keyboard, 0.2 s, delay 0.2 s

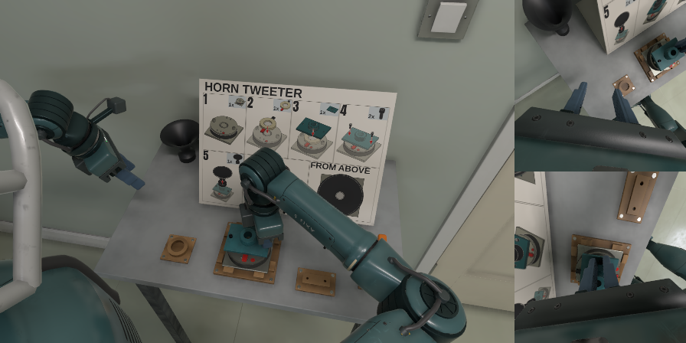R -11 642 390, 0 100 0, 20 0 -98, 12. L -280 536 483, 31 93 20, 55 0 -84, 47. Base. Camera 709, -3 74 67, 100 5 0

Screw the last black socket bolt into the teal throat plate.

R> q26
